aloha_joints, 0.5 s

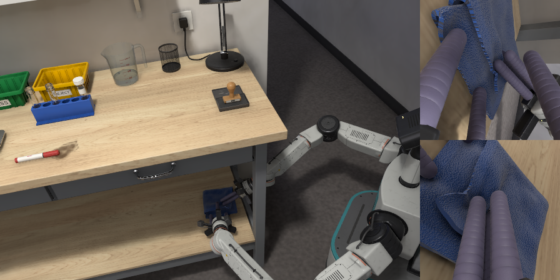R joints 94 10 68 79 26 24 -21, 766 205 274, 62 63 -46, 33 33 89, 8. L joints 48 62 127 87 -40 -41 -144, 752 275 280, 59 -73 -34, 21 -27 94, 69. Torso joints 48. Camera 97 1112 1605, 48 -61 -64, -83 -56 -9
[0.842, 1.077, 2.217, 1.524, -0.695, -0.720, -2.509, 0.59, 1.639, 0.173, 1.184, 1.381, 0.452, 0.425, -0.367, 0.07, 0.048]

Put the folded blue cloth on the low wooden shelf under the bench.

[0.844, 1.076, 2.213, 1.520, -0.697, -0.723, -2.504, 0.60, 1.665, 0.173, 1.175, 1.394, 0.476, 0.431, -0.369, 0.00, 0.048]
